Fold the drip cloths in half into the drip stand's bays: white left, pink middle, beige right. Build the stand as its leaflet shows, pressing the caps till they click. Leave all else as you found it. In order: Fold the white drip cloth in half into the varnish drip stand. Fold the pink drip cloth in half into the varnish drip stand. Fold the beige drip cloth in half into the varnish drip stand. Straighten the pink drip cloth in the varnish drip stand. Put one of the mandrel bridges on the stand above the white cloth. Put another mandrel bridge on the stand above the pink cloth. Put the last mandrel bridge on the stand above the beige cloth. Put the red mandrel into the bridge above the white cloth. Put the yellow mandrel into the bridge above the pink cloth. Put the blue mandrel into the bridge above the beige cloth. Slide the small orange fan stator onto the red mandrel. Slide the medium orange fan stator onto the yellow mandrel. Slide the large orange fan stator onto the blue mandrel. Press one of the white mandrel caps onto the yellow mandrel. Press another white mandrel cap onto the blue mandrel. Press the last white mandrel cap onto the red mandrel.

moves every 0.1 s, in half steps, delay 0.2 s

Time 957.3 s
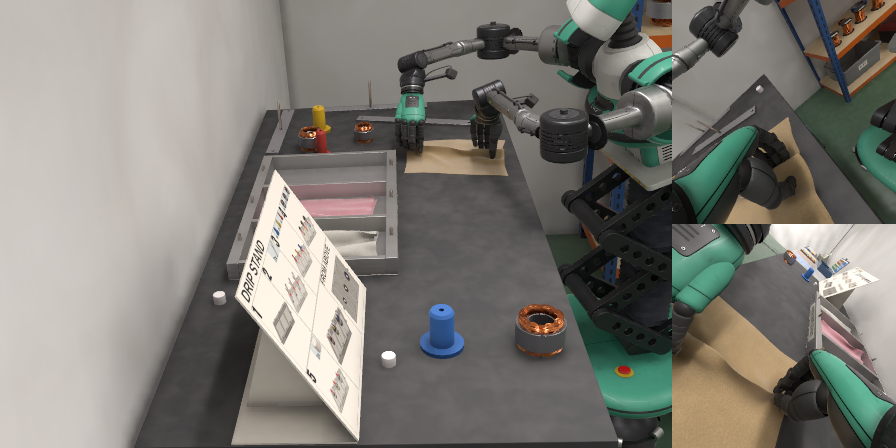C527 R537702742500600499487499401000t515540624i521551626m503549625r487547622l472548609e598657824 L584706737500600502486502401019t516463621i521429625m504430624r488431622l472429609e601654632

L500506498t500497500i500510498r500505500l500505500
L500508498r500504500l500505500
L501510498500500500500t500500501i500509498m500502500r500504500l500504500
hold
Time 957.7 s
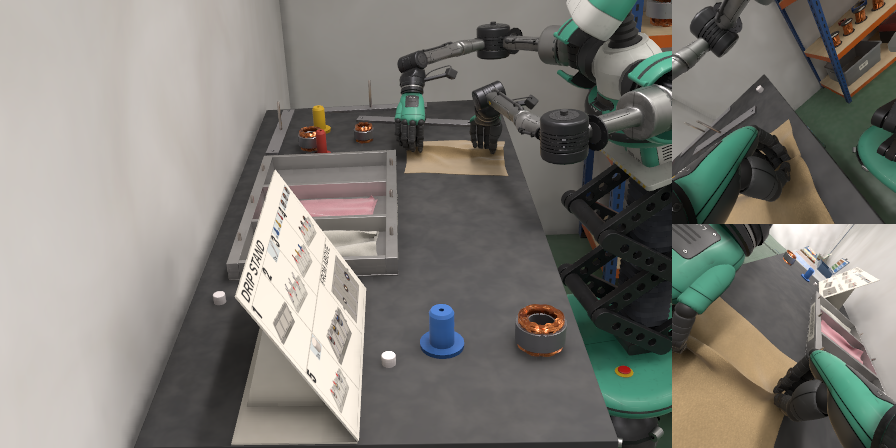C527 R537702742500600499487499401000t515540624i521551626m503549625r487547622l472548609e598657824 L584706737500600503486503401000t517451617i521438624m504438623r488437622l472435609e601655631

Lm500502500l501502500
L501510496t501490496i499513496m501505499r500502500
L501510496500502498500l500502500
Lt502486493i499516495m500506498
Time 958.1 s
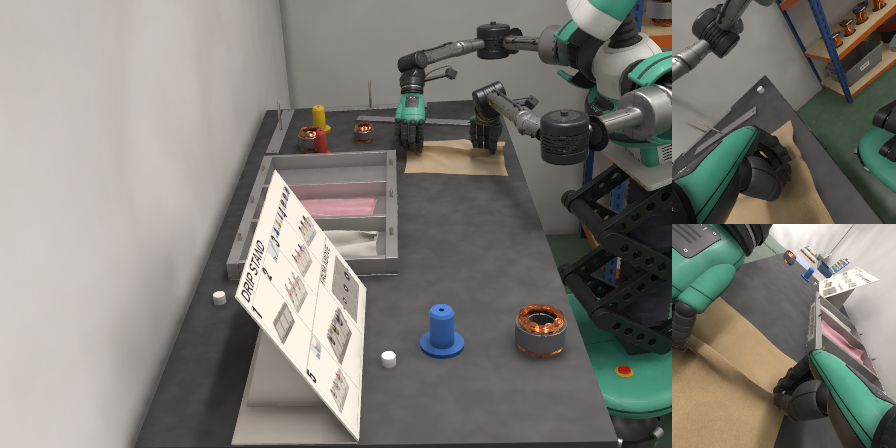C527 R537702742500600499487499401000t515540624i521551626m503549625r487547622l472548609e598657824 L584706737500600504487504401000t517452618i521439624m504439623r488440622l472439609e601655631

Lt502485492i499517494m500507498r500502500l500502500
Lt502484492
L499508496498500500500i500518494
L499508496t503483491m500507497r500501500l500501500
